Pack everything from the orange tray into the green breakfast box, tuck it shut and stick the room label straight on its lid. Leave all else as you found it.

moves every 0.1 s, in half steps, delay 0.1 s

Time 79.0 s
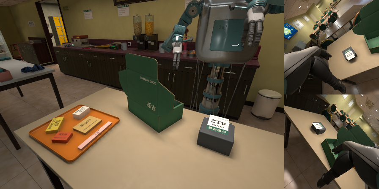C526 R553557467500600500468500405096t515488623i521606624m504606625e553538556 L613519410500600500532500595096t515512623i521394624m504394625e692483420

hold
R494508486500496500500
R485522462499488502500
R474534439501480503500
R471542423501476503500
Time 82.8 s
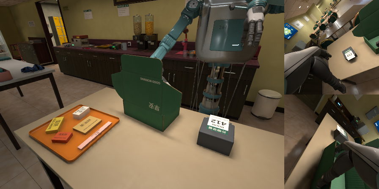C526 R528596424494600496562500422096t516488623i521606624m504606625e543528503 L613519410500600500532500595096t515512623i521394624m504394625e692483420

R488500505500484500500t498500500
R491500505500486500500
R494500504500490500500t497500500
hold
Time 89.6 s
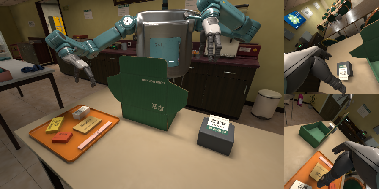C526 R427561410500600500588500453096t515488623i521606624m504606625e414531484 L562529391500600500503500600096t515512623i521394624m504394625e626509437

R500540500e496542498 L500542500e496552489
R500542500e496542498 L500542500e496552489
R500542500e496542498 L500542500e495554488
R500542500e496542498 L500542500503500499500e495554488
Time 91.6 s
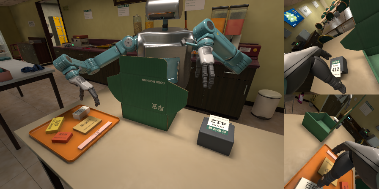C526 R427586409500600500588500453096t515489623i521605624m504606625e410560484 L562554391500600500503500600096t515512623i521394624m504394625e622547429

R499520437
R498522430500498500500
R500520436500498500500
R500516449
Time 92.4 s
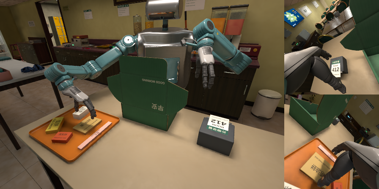C526 R427592391500600500589500454096t515489623i521605624m504606625e418560465 L562554391500600500503500600096t515512623i521394624m504394625e622547429

hold
hold
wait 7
R500524500
R500550500
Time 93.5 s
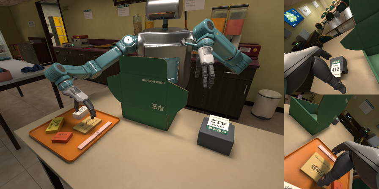C526 R426592391500600500589500454096t515489623i521605624m504606625e418560465 L562554391500600500503500600096t515512623i521394624m504394625e622547429

R500566500
R500568500
R500558500
R500544500
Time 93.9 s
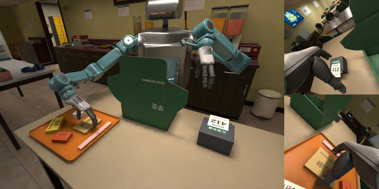C526 R426605391500600500589500454096t515489623i521605624m504606625e420564466 L562554391500600500503500600096t515512623i521394624m504394625e622547429

R501522498
R500508500
hold
hold
hold
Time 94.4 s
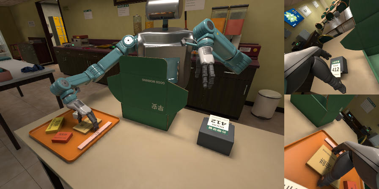C526 R426609391501600499589499454096t515489623i521605624m504605625e421566467 L562554391500600500503500600096t515512623i521394624m504394625e622547429

hold
Rt500503501i500497501m500499500
Rt500510501i500491501m500495500
Rm500494500
Rt500505500i500494500
Rt500499500i501500500m500494500
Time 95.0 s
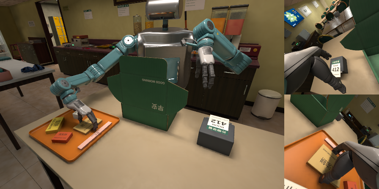C526 R427609391501600499589499454088t516497624i521597625m504603625e421566467 L562554391500600500503500600096t515512623i521394624m504394625e622547429

Rm500493501
Rm500493501
Rm500493501
hold
Rm500494500
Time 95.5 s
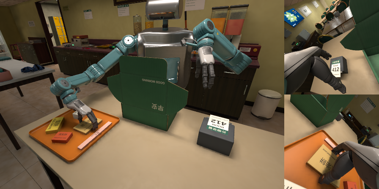C526 R427609391501600499589499454087t516495624i522597625m504597625e421566467 L562554391500600500503500600096t515512623i521394624m504394625e622547429

hold
Rt499506501i499497500m500499500
Rt500511502i499494501m500498501
Rt500515502i499492502m500496501
Ri500492501
R500490500i500491501m500494500
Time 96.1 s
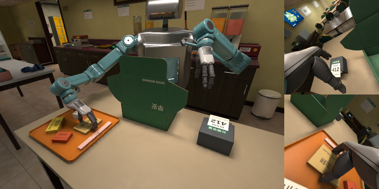C526 R426609391501600499589499454083t515498625i521596626m504597625e421566467 L562554391500600500503500600096t515512623i521394624m504394625e622547429

R500470500
R498450499
R500442500
R500456500
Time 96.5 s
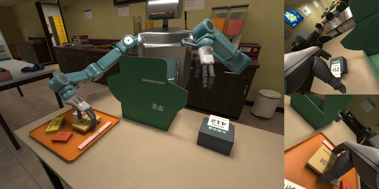C526 R426602391500600500589500454082t515498625i521595626m504595625e420564466 L562554391500600500503500600096t515512623i521394624m504394625e622547429

R501476498
hold
hold
hold
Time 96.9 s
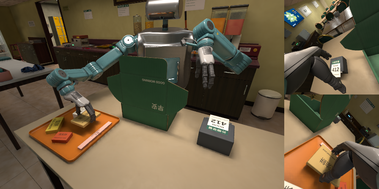C526 R426598391500600500589500454082t515498625i521595626m504595625e419562466 L562554391500600500503500600096t515512623i521394624m504394625e622547429

R502488532
R503476566
R508468593500498500500
R515464603501494498500
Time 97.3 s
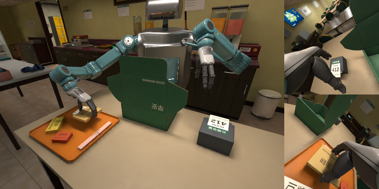C526 R427595399500600500589500454082t515498625i521595626m504595625e416563473 L562554391500600500503500600096t515512623i521394624m504394625e622547429

R523460609503492499500
R528458607503492499500
R535458606501492498500
R542460601501492498500
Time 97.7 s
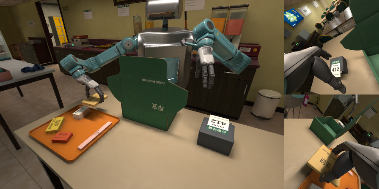C526 R432587421500600500591500459082t515498625i521595626m504595625e409560493 L562554391500600500503500600096t515512623i521394624m504394625e622547429

R561466585
R580470564503496499500
R598480528503500499500
R608492493501504498500
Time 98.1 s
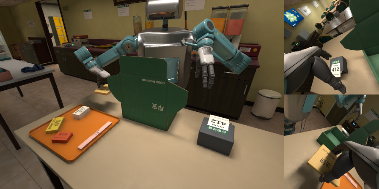C526 R446580437500600500592500462082t515498625i521595626m504595625e410563505 L562554391500600500503500600096t515512623i521394624m504394625e622547429

R610502467501508498500e488476443
R607506454501510498500e493480423
R604506451499510497500e512502408
R605506449498510499500e536532398
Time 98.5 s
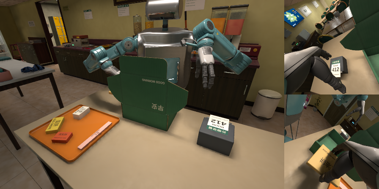C526 R468580430499600501590501457082t515498625i521595626m504595625e408559494 L562554391500600500503500600096t515512623i521394624m504394625e622547428

R608506448498510499500e560552391
R609506446499510497500
R609506446499510497500
R608508448498508499500
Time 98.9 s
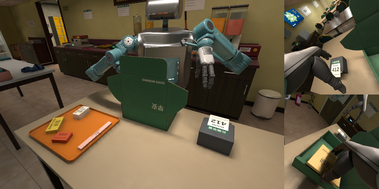C526 R490582420500600501587501451082t515498625i521595626m504595625e419567473 L562554391500600500503500600096t515512623i521394624m504394625e622547428

R606518451498508499500
R599532457
R578560467498500499500
R558586477498496499500
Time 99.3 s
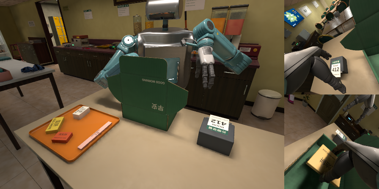C526 R511587410500600501585500447082t515498625i521595626m504595625e436574457 L562554391500600500503500600096t515512623i521394624m504394625e622547428

R537594489498494499500
R522588495498494499500
R512568499
R503544499
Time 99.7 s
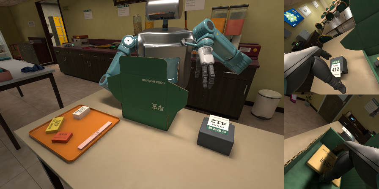C526 R518606408500600501587500450082t515498625i521595626m504595625e442581459 L562554391500600500503500600096t515512623i521394624m504394625e622547428

R500520500
hold
R500502500
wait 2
Rt500506500i500496500m500498500
R500500500t500501500i500500501m500500501
Rt500499500i500501500m500501500
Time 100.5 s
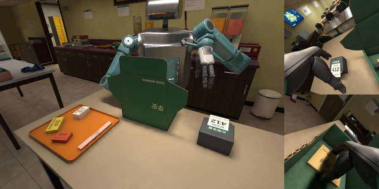C526 R518609408501600500587499450082t515498625i521595626m504595625e443582461 L562554391500600500503500600096t515512623i521394624m504394625e622547428

R498494499t500499501i500502500m500502500
R495468502500502500500t500499501i500502500m500502500
R488438505500508500500t500498500i500503500m500503500
R475414515499518502500t500495499i500506499m500507500
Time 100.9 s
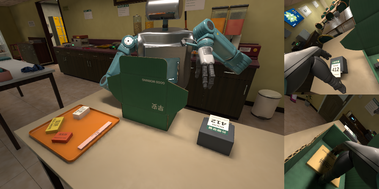C526 R517607408501600500586500450087t515495625i521598626m504597625e442582461 L562554391500600500503500600096t515512623i521394624m504394625e622547428

R460408523502526501500
R441412529500524500500
R426428533500516500500
R410454534502502501500e432470543
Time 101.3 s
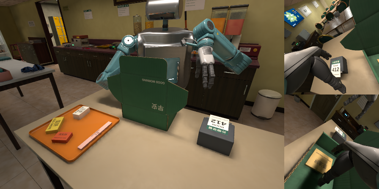C526 R509589413500600500578499437096t515491624i521603625m504604625e436576459 L562554391500600500503500600096t515512623i521394624m504394625e622547429

R399476533502488501500e421468566
R392492534502480501500
R390498533500478500500
R390500533500478500500
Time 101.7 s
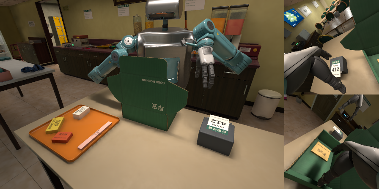C526 R489582420500600500581500441096t515490624i521603625m504604625e420569472 L562554391500600500503500600096t515512623i521394624m504394625e622547429

R390500533502478501500e441442594
R391500532502478501500e459450585
R391500532502478501500e477468575
R391500532500478500500e493492561
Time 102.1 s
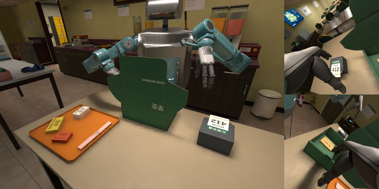C526 R467582427501600500589499455096t515490624i521603625m504604625e408558492 L562554391500600500503500600096t515512623i521394624m504394625e622547429

R390502529502478501500e502510546
R389504513502486501500e504508524
R387506494501494503500
R393512473501504503500
